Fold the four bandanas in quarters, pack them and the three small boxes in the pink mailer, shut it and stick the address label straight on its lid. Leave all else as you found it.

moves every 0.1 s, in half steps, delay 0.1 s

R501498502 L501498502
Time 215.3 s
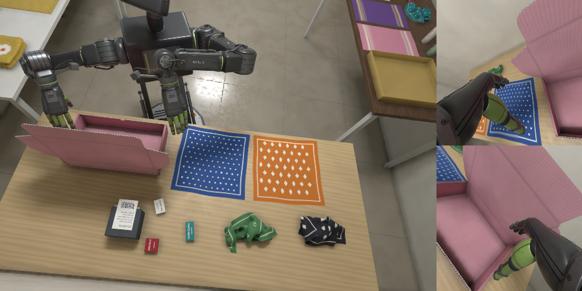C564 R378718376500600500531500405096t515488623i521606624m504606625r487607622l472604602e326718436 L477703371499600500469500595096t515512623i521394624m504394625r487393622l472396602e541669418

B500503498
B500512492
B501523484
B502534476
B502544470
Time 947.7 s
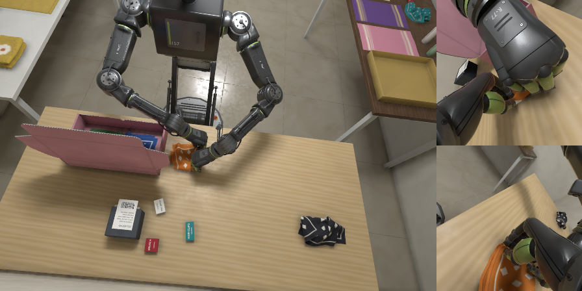C564 R504765377501599488599501512001t512534624i521550625m504549626r487548622l472549609e414700408 L507766350501599488599500511000t515459625i521444626m503446626r488451622l472450609e578709412

R495474503m500495498 L497476502
R495474503 L497476502
R496474505 L495476503
R496474505 L495476503
R495480503 L497482502
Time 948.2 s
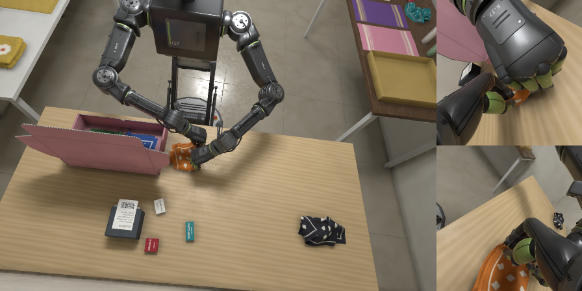C564 R503759377501599488599501512001t512534624i520550625m503549626r487548622l472549609e412697408 L506759350501599488599500511000t515459625i521444626m503446626r488451622l472450609e579707411

R495486503 L497488502
L497492502
R499496503
hold
hold
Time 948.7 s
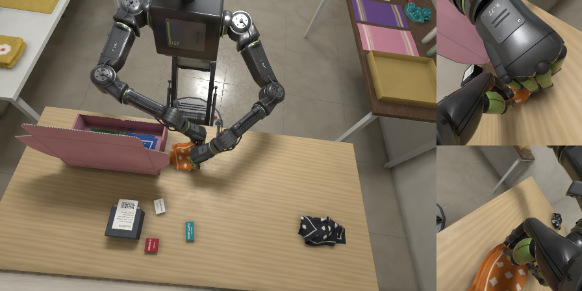C564 R503756377501599488599501512001t512534624i520550625m503549626r487548622l472549609e411696408 L506757350501599488599500511000t515459625i521444626m503446626r488451622l472450609e579707411

R495488503500502500500 L494488501
R490476503 L490476503
R486464503499502498500 L486464503500502500500
R484456504499504498500e481472499 L483458503500504500500
R483452503500504500500 L481454503500504500500
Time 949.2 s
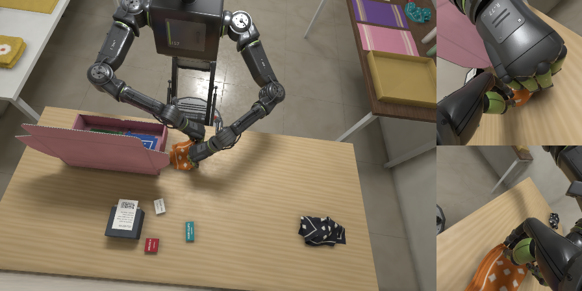C564 R500750377501599488600500510001t512533624i520550625m503549626r487548622l472549609e408692408 L503751350501599488600500510000t515459625i521444626m503446626r488451622l472450609e578704409

R484452504500504500500 L483452503
R486452503500504500500 L485452502500504500500
R488452502500504500500 L486452503
R490452503500504500500 L488452502499504498500e490474487
R493452504502504499500 L489452501e490472485
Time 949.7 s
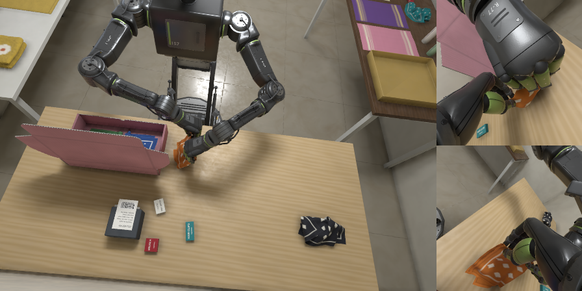C564 R497738377500599488600501506001t512534624i520550625m503549626r487548622l472549609e404686408 L500739350501599488600500507000t515459625i521444626m503446626r488451622l472450609e577700407

R495452503501504497500 L492454502500504500500
R497452502500504500500 L492454502
R499450503500504500500 L494452501500504500500
R500452504500504500500 L494452501500504500500
R498452501500504500500e500468500 L495452503500504500500e490490494
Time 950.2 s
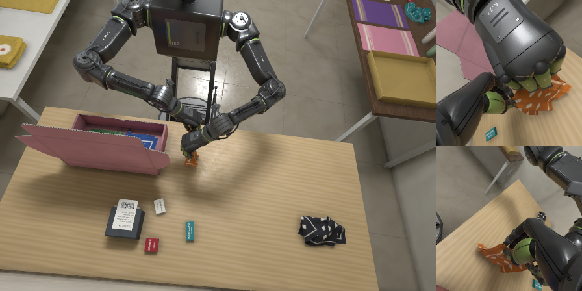C564 R496725378500599488600500503001t512534624i520550625m503549626r487548622l472549609e402678408 L497726350500599488600500503000t515459625i521444626m503446626r488451622l472450609e574693403

R498450501500504500500 L494452501500504500500e490474490
R499450503500504500500 L494452501
R501450502500504500500 L496450500500504500500
R501450502500504500500 L497450502500504500500
R498450501500504500500 L497452502499504498500
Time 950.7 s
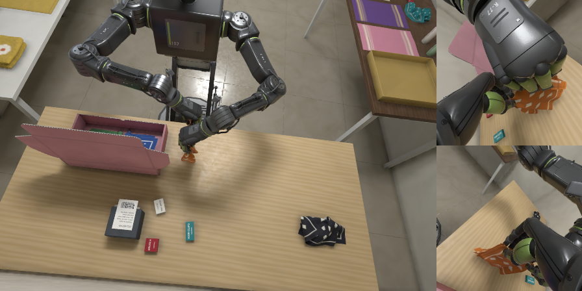C564 R496713377500599488600500499001t513534624i520550625m503549626r487548622l472549609e403672408 L496714350500599488600500500000t515459625i521444626m503446626r488451622l472450609e572687402

R498450501500504500500 L496452500500504500500
R499452503499504498500 L496452500500504500500
R501462502 L498462501
R499474503500502500500 L499474503500502500500
R499484503 L499486503
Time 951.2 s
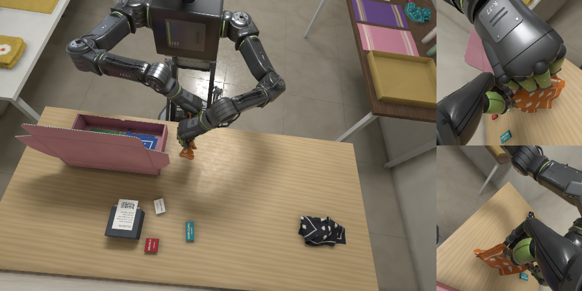C564 R496701377500599488600500496001t513534624i520550625m503549626r487548622l472549609e403666409 L496702350499599488600500496000t515459625i521444626m503446626r488451622l472450609e569681400

hold
hold
hold
hold
hold
